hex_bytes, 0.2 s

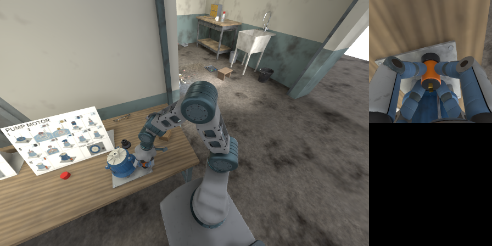R -234 675 313, -30 95 -6, -56 -22 -80, 26, tips 0 -22 156, 22 0 157, 0 23 157, -22 0 157. Base. Camera 734, 0 74 67, 100 0 0

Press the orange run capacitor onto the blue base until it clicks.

80B7F4837800800800EE1800800800800800800800800800800800800800800800
